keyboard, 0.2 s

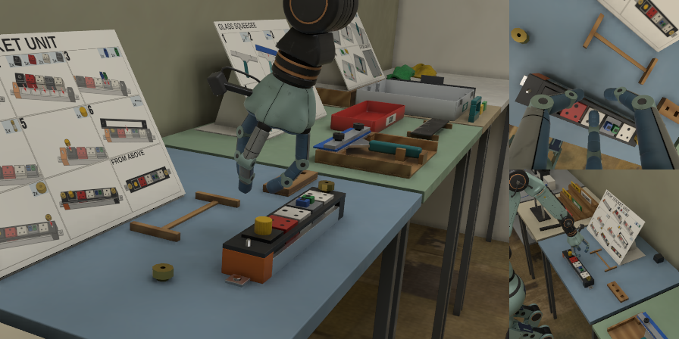R 15 249 869, -26 95 18, 43 -5 90, 36, tips 0 -26 146, 22 13 147, -23 13 147. Base. Camera 1145, 2 26 96, 100 -6 0

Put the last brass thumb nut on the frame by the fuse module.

> a28 f3 s33 i4 q20 l3 x1
